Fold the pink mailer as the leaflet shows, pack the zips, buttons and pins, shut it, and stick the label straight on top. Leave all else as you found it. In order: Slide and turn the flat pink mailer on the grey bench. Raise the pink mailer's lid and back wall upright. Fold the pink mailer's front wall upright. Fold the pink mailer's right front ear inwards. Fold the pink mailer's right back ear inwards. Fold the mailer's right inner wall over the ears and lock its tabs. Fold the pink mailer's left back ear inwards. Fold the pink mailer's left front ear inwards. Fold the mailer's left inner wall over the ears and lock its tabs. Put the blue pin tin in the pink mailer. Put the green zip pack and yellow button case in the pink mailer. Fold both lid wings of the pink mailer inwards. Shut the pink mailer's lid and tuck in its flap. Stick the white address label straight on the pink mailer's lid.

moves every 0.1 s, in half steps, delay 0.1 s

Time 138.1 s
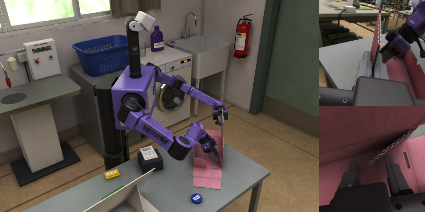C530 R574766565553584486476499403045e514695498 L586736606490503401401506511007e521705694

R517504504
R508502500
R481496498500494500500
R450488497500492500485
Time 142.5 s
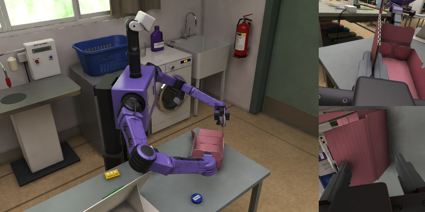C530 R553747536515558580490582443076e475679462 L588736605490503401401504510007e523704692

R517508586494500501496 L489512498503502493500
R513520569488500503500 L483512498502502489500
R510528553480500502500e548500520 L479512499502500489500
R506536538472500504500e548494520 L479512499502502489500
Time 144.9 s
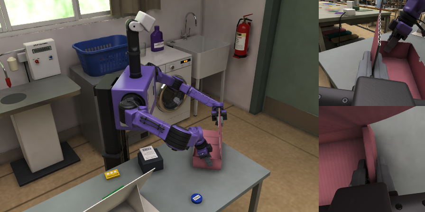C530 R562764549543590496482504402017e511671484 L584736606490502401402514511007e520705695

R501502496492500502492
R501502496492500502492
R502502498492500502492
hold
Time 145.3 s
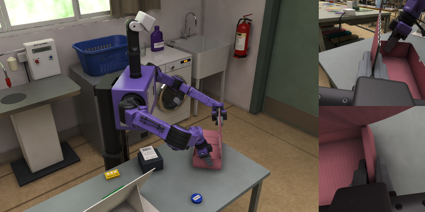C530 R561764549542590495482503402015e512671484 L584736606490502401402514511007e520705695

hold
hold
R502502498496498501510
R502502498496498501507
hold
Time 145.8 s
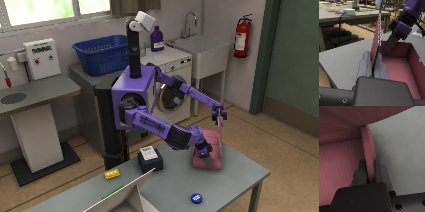C530 R561763549542591494481502402017e512671485 L584736606490502401402514511007e520705695

hold
R502504498498500498500
R500510498496500491500
R500518498496500482500
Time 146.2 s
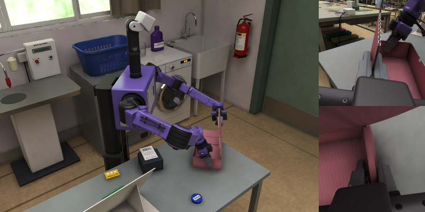C530 R561764548542590493482501402022e512671485 L584736605489502401402514511007e520705695

R504520499495500477500
R508518498497500476500
R510514498496500482500
hold
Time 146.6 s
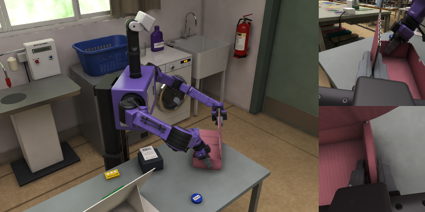C530 R562766548552585491482500402022e513674486 L584736605490503401402515511007e520705695

hold
hold
R502504500500500500500
R502504500500500500490
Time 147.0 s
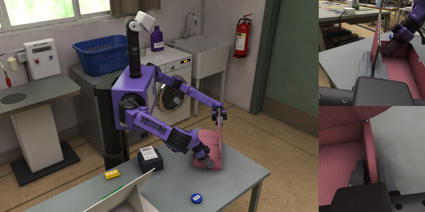C530 R562766548556583490482500402023e513675486 L584736605490503401402515511007e520705695

R502504500500500500490
R502504498500500500490
R502504500498500500492
R502504502498500500492
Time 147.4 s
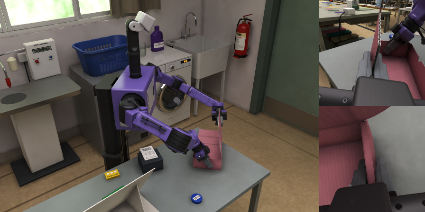C530 R562766548556582490482501402014e512675486 L584736605490503401402515511007e520705695

R503504503500498500493
R503504503500498502494
R503504503500498502494
hold
R503502503
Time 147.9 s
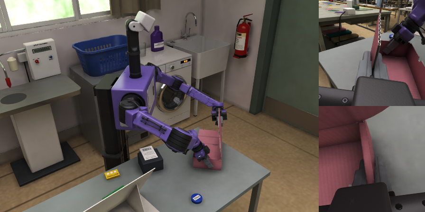C530 R562766548556582489481500402013e513675486 L584736605490503401402515511007e520705695

hold
hold
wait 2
R501504504502498502508
R501508504
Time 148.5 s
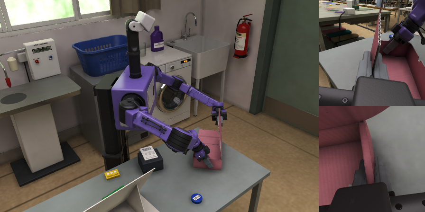C530 R562766548556582489481499402013e513675486 L584736605489503401402514511007e520705695

R501518504
R501528504
R501536504
R501540504
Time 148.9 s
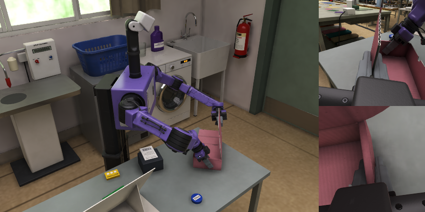C530 R562767548556582489481500402014e513675486 L584736605490503401402515511007e520705695

R501538504
hold
hold
R505532503499496496510
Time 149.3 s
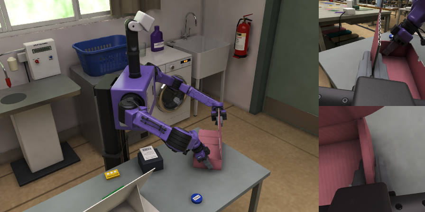C530 R562768548554584489481500402014e513676487 L583736605490503401402515511007e520705695

R505532503499496496504
R505532503
hold
R506530499
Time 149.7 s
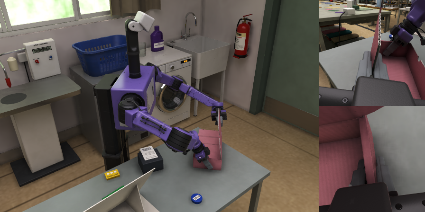C530 R562769548552585491483500401018e513675487 L583736605490503401402515511007e520705695

hold
R506528499
R506522499
R506512499
R506502499e495514497
R506492499498502490500e495508495
R506490499
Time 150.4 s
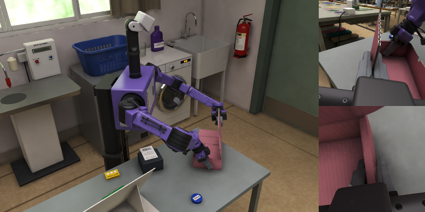C530 R562769548552585491483500401018e513675487 L584736605490503401402515511007e520705695

hold
hold
hold
L500510498502500500500
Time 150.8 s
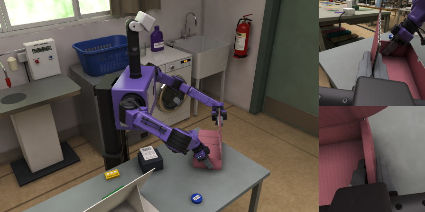C530 R562767548555583490482500402018e512676486 L584736605489502401402514511007e520705695

hold
hold
hold
R502502502500500500497
hold
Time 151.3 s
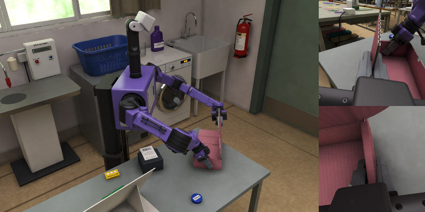C530 R562767548556583490482500402018e512676486 L584736605489503401402515511007e520705695

hold
R502502502500500500497
hold
hold
hold
hold
R502500502500498500496
R502500502500498500509
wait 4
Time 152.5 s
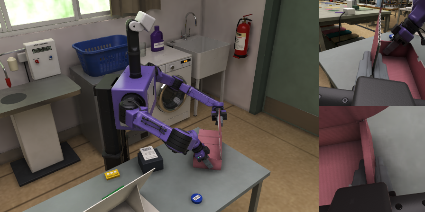C530 R562767548556583489482500402015e513676486 L584736605490503401402515511007e520705695

R502510502500500500490
R502516502 L502510498501502504500
L510510498501502514500
L522510497502500528500
L530510497504500538500
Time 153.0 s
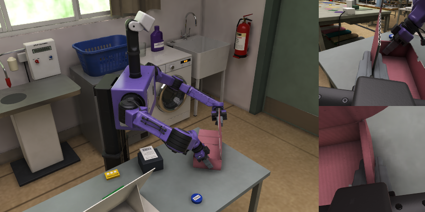C530 R562767548555582489481499402013e513676487 L584736605489503401402513511007e520705695

L534512498504500544500
L535512500504500546500e522504470
L537512502503500549500
L538512504502498547500
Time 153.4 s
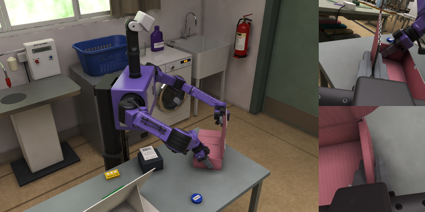C530 R562767548556582489480500402013e513676487 L588736604489504401401492511007e524704692

L536512504502498545500
L526510506502498534500
L514508507498498517500
L494504510495498487500
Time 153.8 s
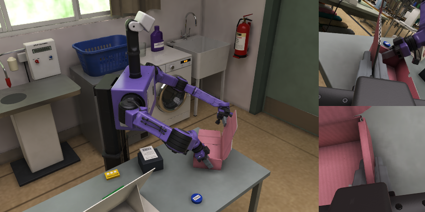C530 R562767548556582489481500402013e513676487 L593736604488503401405470511007e528703687

L478500511491498461500
L478500511491498461500
hold
hold
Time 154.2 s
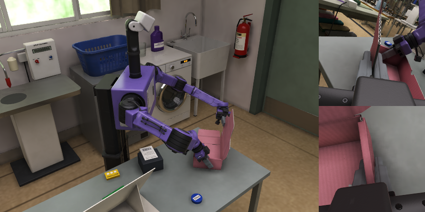C530 R562767548556582489482500402013e513676487 L591736605489502401402483511007e525704690

L501504506497500497500
hold
hold
L505506505498500500524
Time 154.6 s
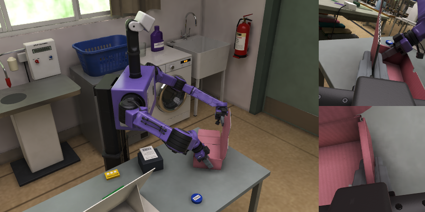C530 R562767548556582489482500402013e513676487 L590736605489502401401488511007e524704690

hold
L505504505
hold
L503500505
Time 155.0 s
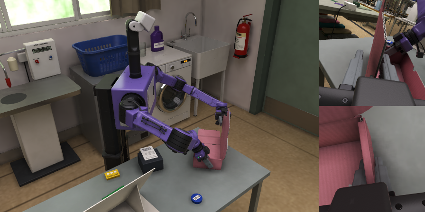C530 R562767548556582489481499402013e513676487 L590736606489501401401488511031e524704690

L511502530
L519504559
L525510576506500499500
L529518575511504495479
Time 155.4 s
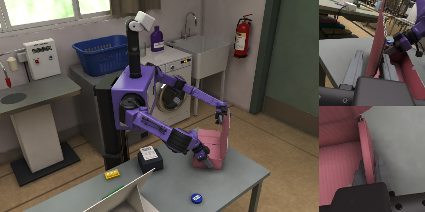C530 R562767548556582489481500402013e513676487 L591736609489501401401488511031e524704691

L534532558526508488500
L535546537541512481500
L531562511554514477500e532472476
L524576497564512475500e527474484
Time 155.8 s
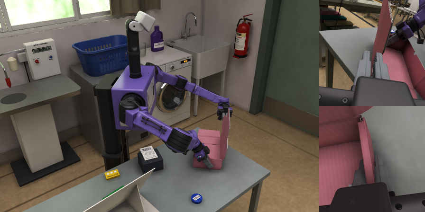C530 R562767548556582489481499402013e513676487 L595740620486513402401492513009e528701689

L511590485571510478500e517476494
L499600478574506481500
L492608475574504483500
L482604475568502485503
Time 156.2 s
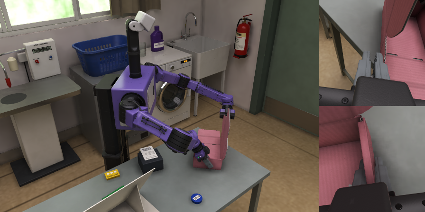C530 R562767548556582489481500402013e513676487 L597753618483549414402499518009e532697687

L448580489553500488500
L412548501535500490496e466478567
L398524502520500489500
L396524486515500486500
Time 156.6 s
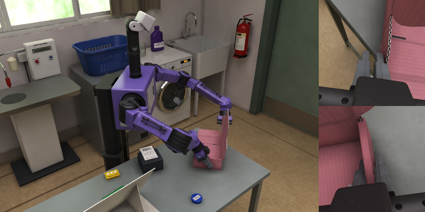C530 R562767548556582489482500402013e513676487 L591765616488574434402500518006e531693691

L412526463516500482500
L433510441518500478506
L448506424519498475500e512488491
L462506412523498476529e528494469
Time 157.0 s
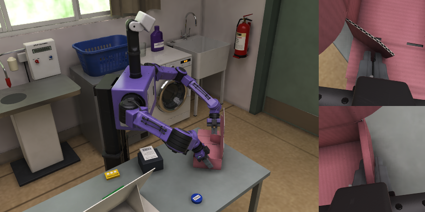C530 R562767548556582489482500402013e513676486 L576769612496581441402508518006e526690699

L473506410524496478500e538500452
L483508416527496482540e546502438
L490510428526496488540
L494516438523496493500
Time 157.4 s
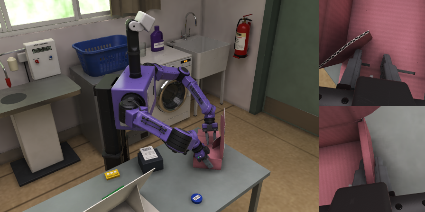C530 R562767548556582489482499402013e513676486 L571769599507588453403518518046e531688694

R502516502 L498520453516496496500
L501518469508496498481
L489510488506494501500
L480496504511494502488
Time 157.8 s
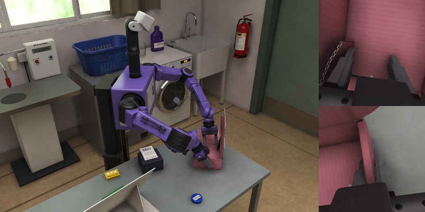C530 R562767548556582489482499402013e513676486 L569770592510593464404518520041e537688685

L477462517514496507500e504472509
L488426527519496510500e507456513
L501396533521496512500e510440510
L509390533523496511500e513436503
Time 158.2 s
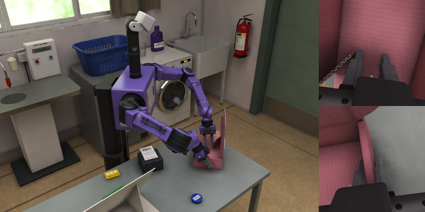C530 R562767548556582489482500402013e513676486 L566765594508595470403514519030e538685685

L512416524518498508500
L509452514
hold
hold
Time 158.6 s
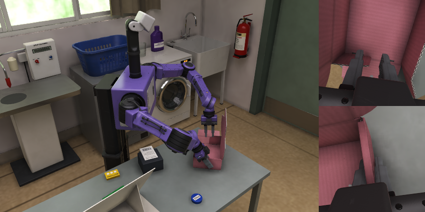C530 R562767548556582489482499402013e513676487 L566751598504598480402508518030e539676686

hold
L502500500
hold
hold
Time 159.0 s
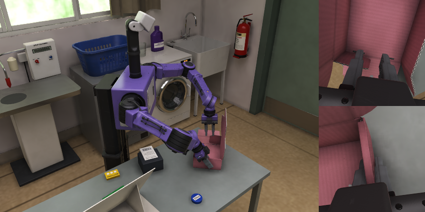C530 R562767548556582489482499402013e513676487 L567750598504598481402507518030e539676686

L460500521506500501484
L417498541513500503500e482488537
L382494559517500504500e474482549
L369492566517500504500e470484550
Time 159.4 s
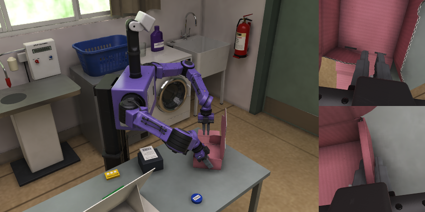C530 R562767548556582489482499402013e513676487 L557749603503599486402506519014e537674690

L368492569517500504500e470480548
L369498566517498504500e472488539
L387508562517498504500e476494532
L412526555515500505500e481508523
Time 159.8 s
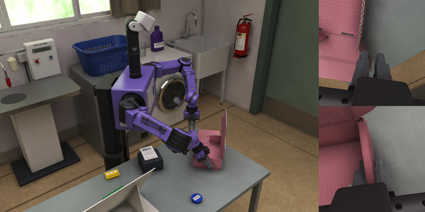C530 R562767548556582489482499402013e513676487 L538748612502600494402503519014e534672696

L450550542
L484572530
L515586523
L537588520502500502510
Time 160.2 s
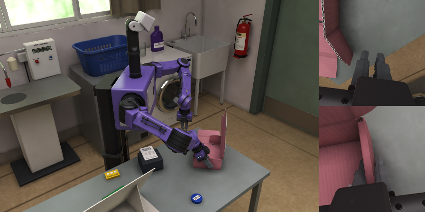C530 R562767548556582489482499402013e513676487 L530756619500600499402501519014e531674699

L556574522e494528501
L571558523500500500516
L577536515
L579522503500500500510
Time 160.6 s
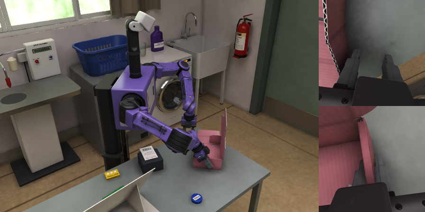C530 R562768548556582489482499402013e513676487 L540768623500600500402500519040e530679699

L575510477
L567506450e536510449
L544506424
L521508409500498500493
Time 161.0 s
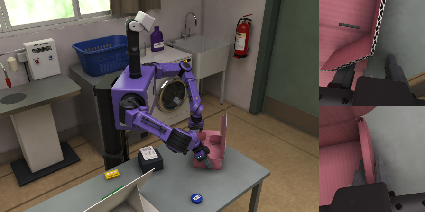C530 R562768548556582489481499402013e513676487 L549769619500600500402500519050e534679695

L502506401
L490506402500500500472e535518418
L484504422
L485502442
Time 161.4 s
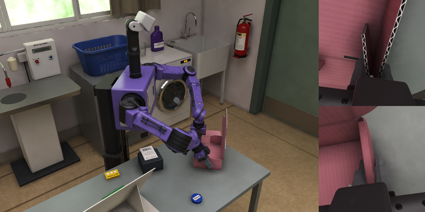C530 R563768548556582488481499402013e513676487 L549770604500600501402500519015e540682682

L488502466
L494500483500500500535
L509498494
L521488501500500500540
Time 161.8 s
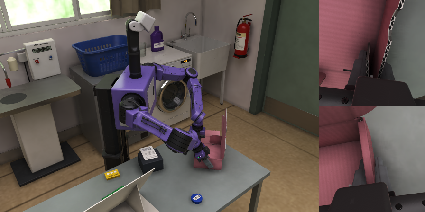C530 R563768548556582489482499402013e513676487 L547770598500600500402500519036e542683676

L527458510
L527424519500500500490e498460529
L515394523e495442542
L505384523e493442541
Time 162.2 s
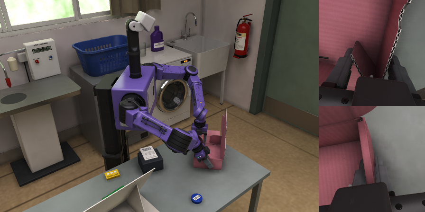C530 R563768548556582489482499402013e513676487 L551763600500600500402500519050e543680677

L498410519e494452528
hold
hold
hold
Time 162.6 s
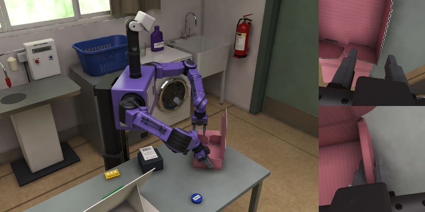C530 R563768548556582489482499402013e513676487 L551749602500600500402500519050e542672683

hold
hold
hold
hold
